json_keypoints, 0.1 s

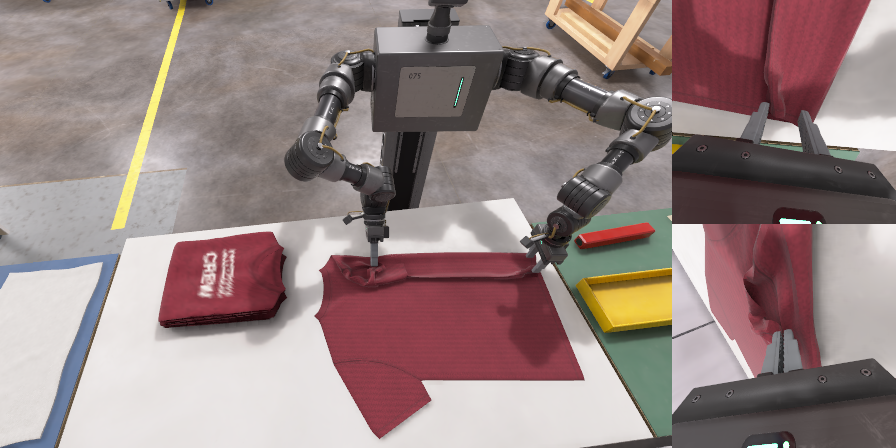R 527 -176 30, 70 1 -71, -71 -1 -70, 3. L 536 306 49, 0 0 -100, -100 -2 0, 42. Base. Camera 1098 -256 956, -61 -4 -79, -2 100 -3
{"right": {"points": [443.0, -177.7, 115.4, 535.6, -176.0, 38.3, 519.0, -176.3, 21.9]}, "left": {"points": [536.2, 305.5, 168.9, 505.3, 305.0, 48.9, 567.3, 306.1, 48.9]}, "base": [0.0, 0.0, 0.000]}

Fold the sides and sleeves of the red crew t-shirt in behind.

{"right": {"points": [440.8, -177.3, 115.1, 532.6, -175.7, 37.1, 518.1, -175.9, 22.7]}}
